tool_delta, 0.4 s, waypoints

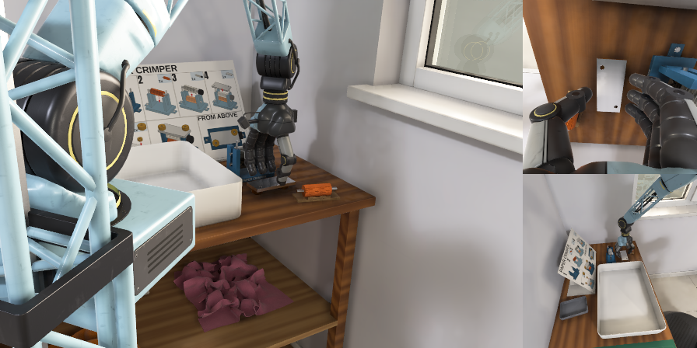R 46 468 1230, 0 100 -1, -54 1 84, 62, tips 0 -43 176, 30 41 178, 0 42 178, -30 42 178. Camera 522, 2 36 93, 100 -4 0

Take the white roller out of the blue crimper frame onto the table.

R501498401500500500501t500499500i500500500m500501500r500501500
